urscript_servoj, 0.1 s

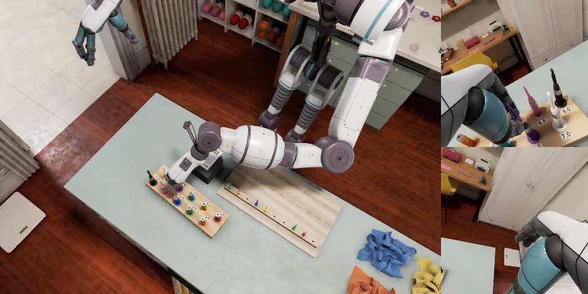R joints 95 46 -50 97 57 -104 47, 750 -291 586, -1 0 -100, 98 -20 -1, 119, tips 21 -13 152, 30 130 154, 6 130 155. L joints 59 20 -56 90 18 -75 62, 796 -17 137, 9 -12 -99, -99 -11 -7, 0, tips 22 -45 153, 24 -73 155, 9 -56 79. Torso joints 550. Base. Camera 1027 414 1242, -35 -33 -87, -70 72 1
servoj([1.6547, 0.7999, -0.8645, 1.6881, 0.9965, -1.8102, 0.8120]) # right
rq_move(0) # right
set_thumb([0.021, -0.013, 0.152]) # right
set_index([0.030, 0.130, 0.154]) # right
set_middle([0.006, 0.130, 0.155]) # right
servoj([1.0346, 0.3540, -0.9832, 1.5637, 0.3184, -1.3107, 1.0835]) # left
rq_move(255) # left
set_thumb([0.022, -0.045, 0.153]) # left
set_index([0.024, -0.073, 0.155]) # left
set_middle([0.009, -0.056, 0.079]) # left
set_torso([0.550])
set_base([0.000, 0.000, 0.0000])

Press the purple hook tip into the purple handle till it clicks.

servoj([1.0268, 0.3492, -0.9878, 1.5566, 0.3009, -1.2967, 1.0898]) # left
rq_move(254) # left
set_thumb([0.023, -0.053, 0.151]) # left
set_index([0.026, -0.065, 0.153]) # left
set_middle([0.009, -0.056, 0.078]) # left
set_base([0.000, 0.000, 0.0001])
